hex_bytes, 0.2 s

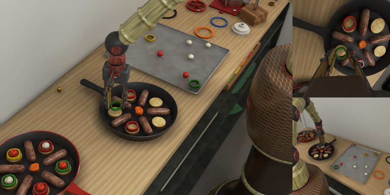R -33 1156 1193, 1 100 0, 98 -1 -18, 45. Base. Camera 1226, 5 68 73, 100 -7 0

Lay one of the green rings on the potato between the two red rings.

8067F980E800800800AE9800800800
